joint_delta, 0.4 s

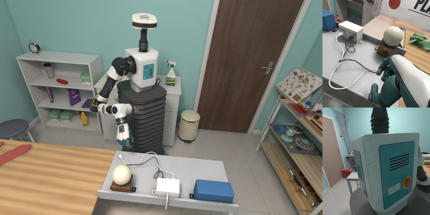R joints -13 32 135 11 -76 66, 398 -307 90, 23 30 -92, 80 -60 1, 12, tips 17 28 106, 17 67 108, 6 43 74, -10 40 66, -22 39 59. Torso joints 338. Base. Camera 1077 -626 842, -67 51 -54, 57 82 6

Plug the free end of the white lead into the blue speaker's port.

R501498500500499498499t500500500i500499500m500500500r500501499l500500499 B466439551
